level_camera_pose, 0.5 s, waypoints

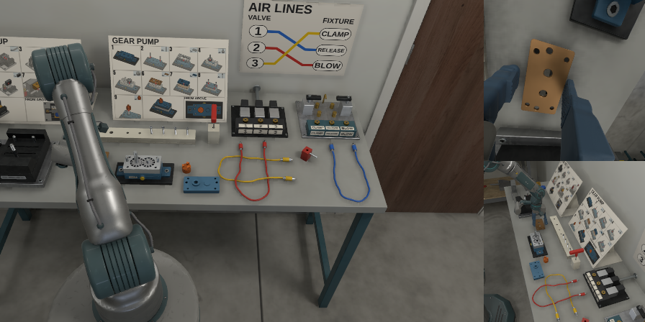R -447 1056 939, 0 99 -13, -1 -13 -99, 68. Camera 1928, 4 73 68, 100 -6 0
R388764485500599487499487401068

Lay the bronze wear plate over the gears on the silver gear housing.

R388765485500599487498487401028
